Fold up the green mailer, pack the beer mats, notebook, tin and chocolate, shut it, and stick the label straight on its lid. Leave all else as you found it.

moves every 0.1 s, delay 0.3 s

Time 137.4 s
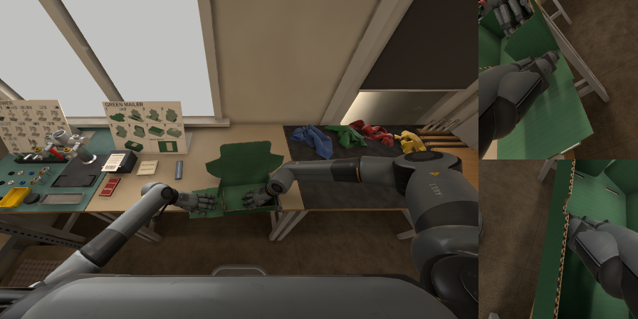C551 R530679328536593490411537528029t557604574i533643597m506656595r478645597e596569302 L445682328500600500401500484028t558397574i533357597m506347601r478356597e397606246 E500552

Rm500494508r500499500
Rm500494509
Rt506498500m500493509r500500501
hold
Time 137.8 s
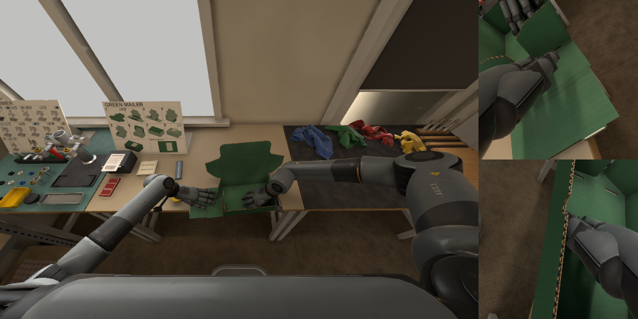C551 R530679328535593491411536527029t557604574i533643597m506656596r478644596e596569302 L445682332499600499401499485028t558397574i533357597m506347601r478356597e398606252 E500552

Rm500493509
Rt507497500m500491511
Rm500492510
Rm500491510
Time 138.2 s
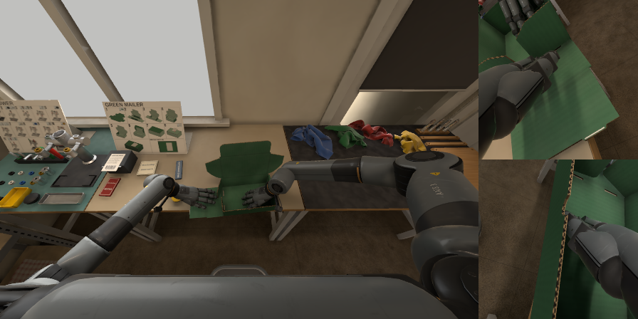C551 R530679328535593491411536528029t558603574i533643597m506655598r478645597e596569302 L445682332499600499401499485028t558397574i533357597m506347601r478356597e398606252 E500552

hold
Rt506498499
Rm500491510
Rt506498499 L499501503
L499502510500501500500
L504502514500502500500
L516501512
